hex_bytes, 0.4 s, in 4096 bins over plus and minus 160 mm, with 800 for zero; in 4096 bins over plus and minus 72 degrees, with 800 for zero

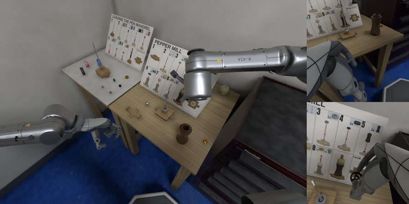R 154 458 422, -22 94 25, 76 0 66, 13, tips 16 29 123, 18 69 124, 7 48 68, -11 46 60. L -180 562 250, 32 88 -36, -74 0 -67, 27, tips 15 -21 122, 17 -81 123, 7 -47 80, -11 -43 71. Base. Camera 625, 0 76 65, 100 0 0

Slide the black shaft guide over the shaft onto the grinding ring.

B8C6116F8842801734FFF8008008028017FE80080080080F8008008007FD8057FF800800800BC1800800800800800800800800800800800800800800800
